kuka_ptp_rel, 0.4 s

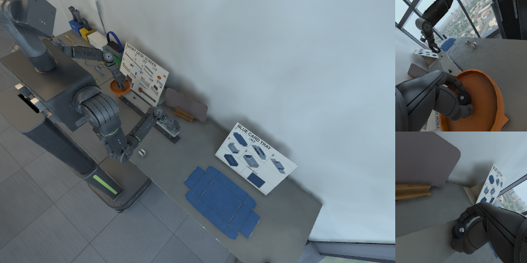R joints -9 5 -10 100 -31 -75 70, 406 -253 134, 0 0 -100, 57 -82 0, 36, tips 11 16 104, 18 66 105, 5 62 105, -9 36 48, -19 34 44. L joints 29 48 -59 75 99 -60 -95, 412 246 139, 0 -1 -100, 13 99 -1, 32, tips 17 -18 104, 20 -62 105, 5 -63 105, -8 -36 48, -18 -34 45. Torso joints 938. Base. Camera -65 -666 1251, 44 21 -87, 62 -78 12

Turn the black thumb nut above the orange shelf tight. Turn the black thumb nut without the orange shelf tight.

R: PTP_REL {A1 -2.32, A2 12.58, A3 -3.73, A4 2.93, A5 16.45, A6 12.61, A7 -16.52}
R: GRIP(33.7)
R: SET_thumb({thumb_x -0.4, thumb_y 2.3, thumb_z 0.1})
R: SET_index({index_x 1.6, index_y -4.1, index_z 0.1})
R: SET_middle({middle_x 0.3, middle_y -1.7, middle_z -0.1})
R: SET_ring({ring_x 1.1, ring_y -1.6, ring_z 2.8})
R: SET_little({little_x 0.3, little_y -0.6, little_z 2.2})
L: PTP_REL {A1 -9.83, A2 6.01, A3 1.66, A4 14.46, A5 -29.30, A6 26.17, A7 59.44}
L: GRIP(37.9)
L: SET_thumb({thumb_x -2.2, thumb_y -1.6, thumb_z -0.3})
L: SET_index({index_x -1.0, index_y 1.3, index_z -0.2})
L: SET_middle({middle_x 0.6, middle_y -0.9, middle_z -0.2})
L: SET_ring({ring_x 0.1, ring_y 1.1, ring_z 4.4})
L: SET_little({little_x 0.0, little_y 0.4, little_z 2.3})
